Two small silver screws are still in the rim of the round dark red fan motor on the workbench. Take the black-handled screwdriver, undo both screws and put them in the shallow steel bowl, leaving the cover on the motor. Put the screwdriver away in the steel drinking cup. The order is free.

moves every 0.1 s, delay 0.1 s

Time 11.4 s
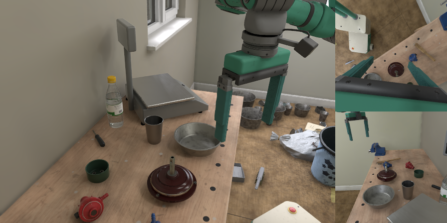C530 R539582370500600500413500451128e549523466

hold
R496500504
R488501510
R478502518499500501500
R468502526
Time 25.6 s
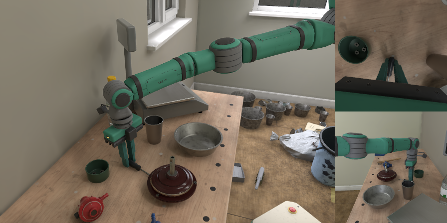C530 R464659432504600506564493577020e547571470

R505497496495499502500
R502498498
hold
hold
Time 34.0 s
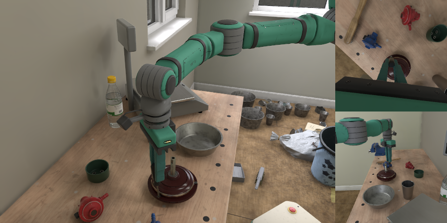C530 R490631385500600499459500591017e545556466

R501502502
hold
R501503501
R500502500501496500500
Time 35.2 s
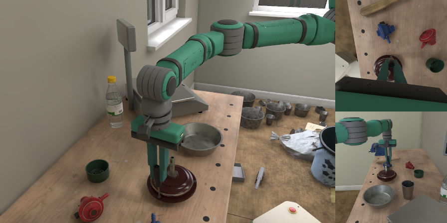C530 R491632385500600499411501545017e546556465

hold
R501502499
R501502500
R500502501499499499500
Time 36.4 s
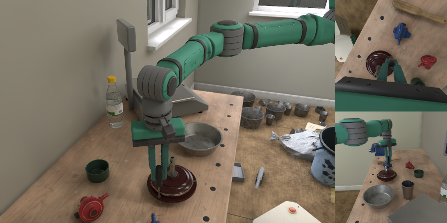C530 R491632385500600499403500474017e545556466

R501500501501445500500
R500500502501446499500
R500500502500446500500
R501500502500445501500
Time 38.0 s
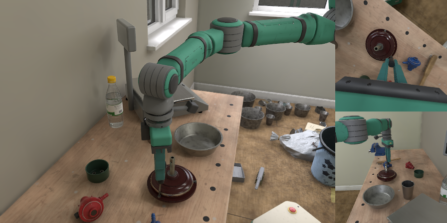C530 R492631386500600500502500400017e545554467

R499500500500554500500
R499499499500554500500
R499499498500554500500
R499499498500553501500
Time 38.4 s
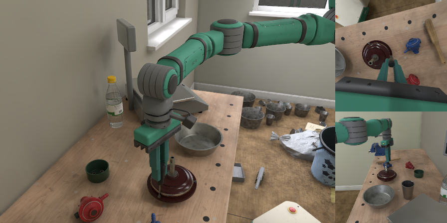C530 R492631386500600500437500422017e545555466

R499500499500553501500
R499500500500554500500
R499500500500554500500
R499500500500554500500
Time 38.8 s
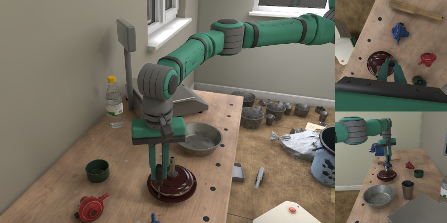C530 R491631385500600500400500500017e546555465

R498500501500554500500
R498501501500550500500
R499502501500531500500
R500502501500512500500
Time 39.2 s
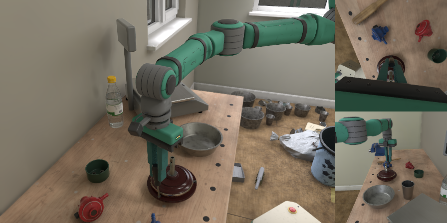C530 R491631385500600500429500570017e546555465

R501501501
R501501502
hold
R501500502501496500500
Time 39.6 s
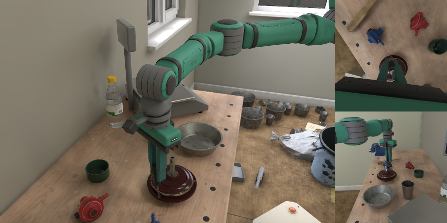C530 R490632386500600499437501578017e545556466

R501501500502477500500
R501501499501457500500
R501501499501447500500
R501500500500445500500
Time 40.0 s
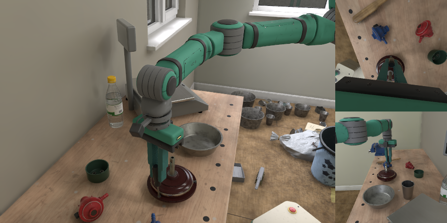C530 R491632385500600500416500554017e546556466

R501500500500445500500
R501500501500445500500
R501500501501446500500
R502500500501445500500
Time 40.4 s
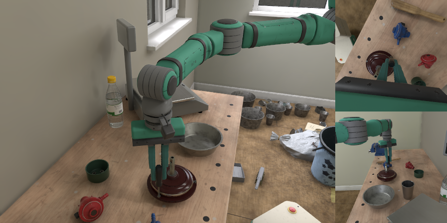C530 R491632385500600499403500476017e545555466

R502500500500445499500e500504500
R501500501499445499500
R500501503499446499500
R499500503500446500500
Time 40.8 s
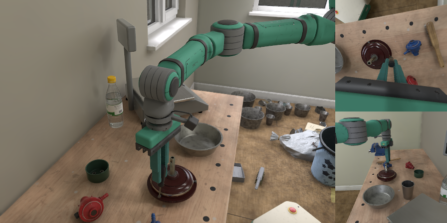C530 R492632385500600500450500413017e546556466

R499500503501445500500
R499500503501445501500
R499500501500445500500
R499500502500449500500
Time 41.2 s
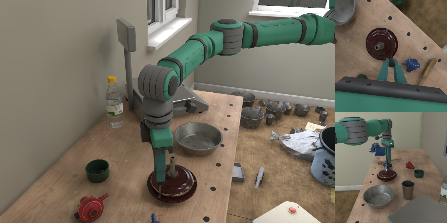C530 R492632386500600500518500402017e545556467

R500500501501468500500
R501500500501488500500
R501500500501498500500
hold
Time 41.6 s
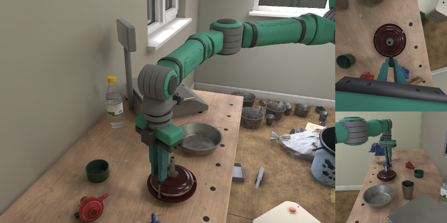C530 R491632386500600500570500429017e545555467

hold
R500498501501503499500
R501495500501509500500
R501495500501526500500
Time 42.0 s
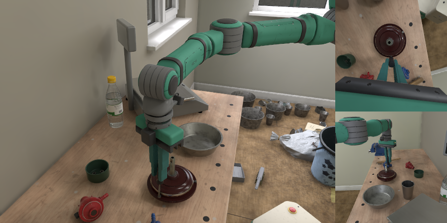C530 R491632386500600500569500428017e545555467

R501498499500544500500
R500500499500552500500
R500500499500553500500
R501499499500554500500
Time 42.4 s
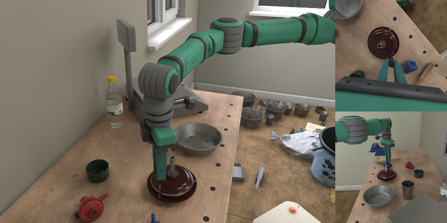C530 R492631386500600501521501402017e545554466

R501499499500554500500
R500499499500554500500e500504500
R499500499500554500500
R499500498500554500500
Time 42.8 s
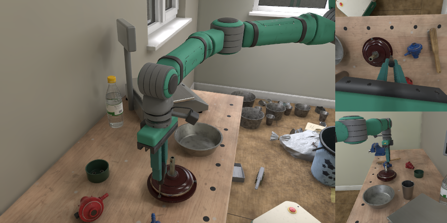C530 R492630386500600500445500416017e545555466

R499499498500553501500
R499499499500553501500
R499500500500554500500
R499500500500554500500
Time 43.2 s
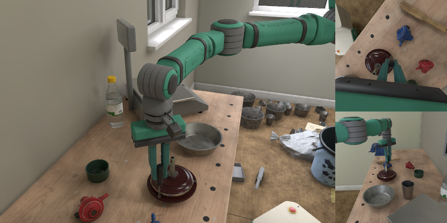C530 R491630385500600500402500480017e546555465

R499500500500554500500
R498500501500554500500
R498501501500550500500
R499502501500532501500
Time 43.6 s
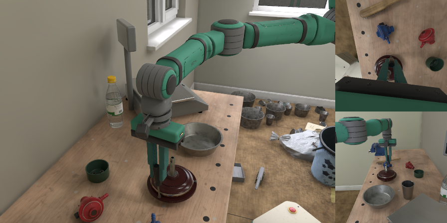C530 R491631385500600500417500556017e546555465

hold
R501501502
R501501502
R501501503
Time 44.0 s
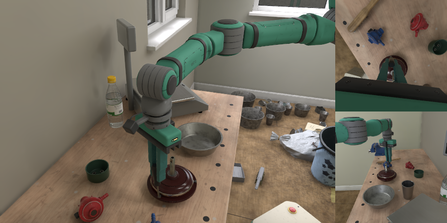C530 R491631385499600499436500577017e545555466

R501501502501496499500
R501501500501478499500
R501501499501457500500
R501501499501447500500
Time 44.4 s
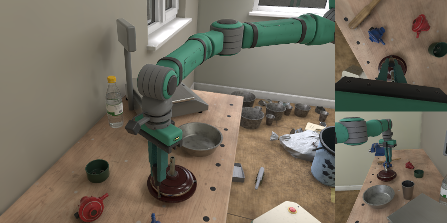C530 R491632385500600499427500568017e545556466

R500500500500445500500
R501500500500445500500
R501500501500445500500
R500500501501445500500
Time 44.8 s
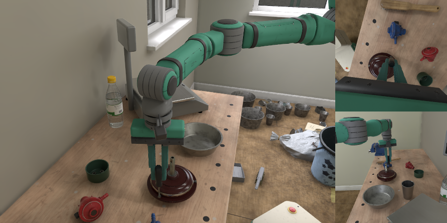C530 R491632385500600499400500495017e545555466

R500500502501445500500
R501500500501445501500
R503500497500444501500
R503500496500444499500
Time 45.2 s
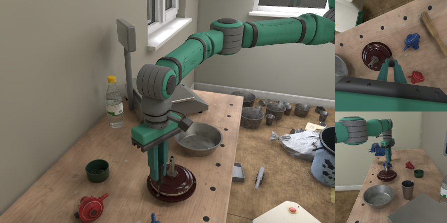C530 R491632387499600500434500425017e545555467

R502500501500445499500
R500500503500446499500
R498500505500446499500
R498500504500446500500
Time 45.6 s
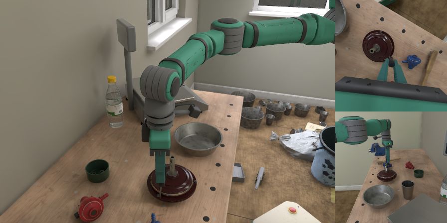C530 R492632385500600499510499401017e545555466

R498499504500450501500
R498497503501471501500
R499494502502498501500
R500495500501525500500e500501498
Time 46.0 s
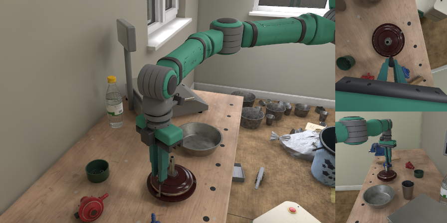C530 R491632386501600499568499427017e545555467

R501498499501544500500
R502500497500552500500
R501499497500553501500
R500500498500554500500
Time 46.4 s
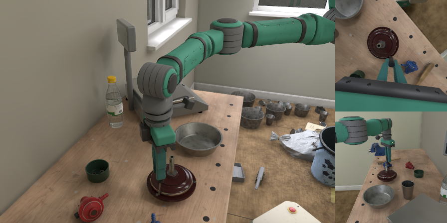C530 R492630386500600500521500402017e545555467

R501500498500554500500
R501500499500554500500
R501499498500553500500
R500500497500553500500
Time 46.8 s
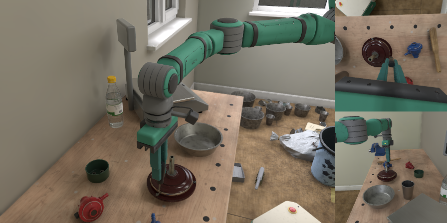C530 R491630386500600500445500417017e545555466

R500500497500554500500
R500499499500554500500
R498499501500554500500
R497500502500554500500
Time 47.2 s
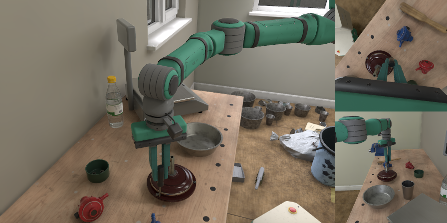C530 R492630384500600500402500480017e546554464

R497500502500554500500e500504501
R498500502500554500500
R498502502500550500500
R499501501501532501500
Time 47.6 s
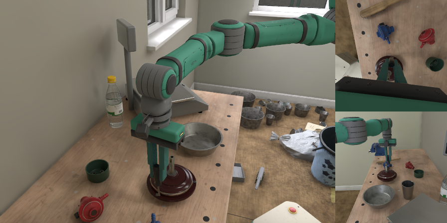C530 R491631385500600500412501548017e546556465

R500501501
R501500501500502500500
R501500501
R502500501
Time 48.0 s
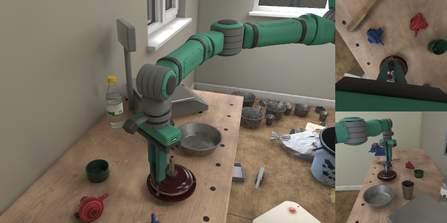C530 R490631386500600499437500577017e545556466

R502500501501496500500
R501501501501477500500
R501502499502457500500
R501501497502447500500
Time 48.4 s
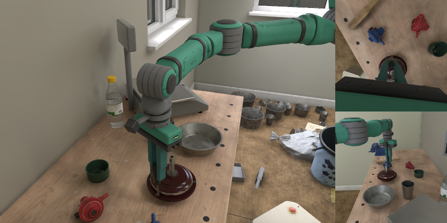C530 R490631386500600499427501569017e545556467

R502500497501445500500
R502500499500445500500
R500500502499446500500
R499500504499446499500
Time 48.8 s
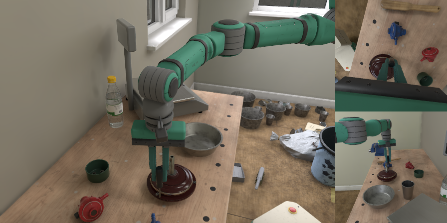C530 R492632384500600501400500496017e546555464

R499499503500446499500
R500499502500446500500
R501499502500445500500
R501500502500445500500
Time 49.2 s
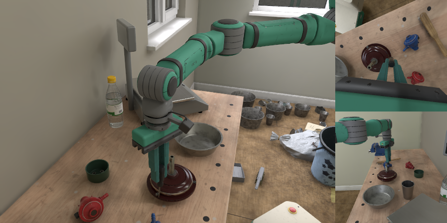C530 R491632385500600500433500426017e546555465

R501500500500445500500
R500500500500445500500
R500499500500446500500
R500499500500446500500
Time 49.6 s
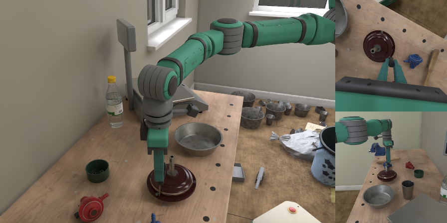C530 R491632386500600500508500400017e545555467

R500499500500449500500
R500500500500467500500
R501500499
R501500498
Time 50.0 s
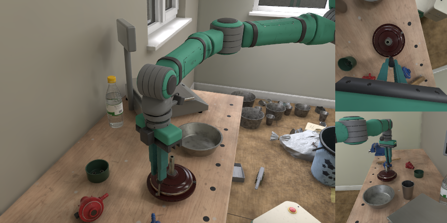C530 R491632387500600500568500427017e545555467

hold
R501499499
R500497501500502500500
R499495504500508500500
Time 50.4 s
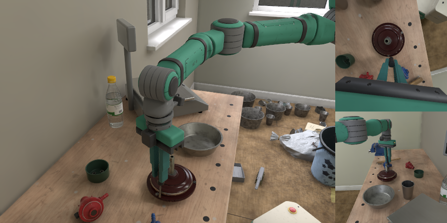C530 R492632385500600500570500428017e546555466

R499496504500526500500
R499498502500544500500
R500499500500552500500e500503500
R500499500500554500500
